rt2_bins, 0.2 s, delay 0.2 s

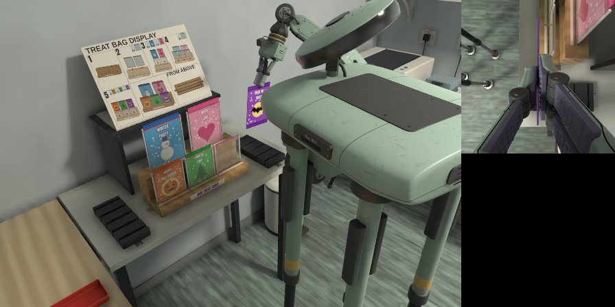R 577 -47 368, -11 50 -86, 98 22 1, 1. Base. Camera -517 619 862, 77 -37 -53, -46 -88 -6

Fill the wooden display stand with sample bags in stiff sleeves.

0 132 164 126 126 127 127 255 128 128 128
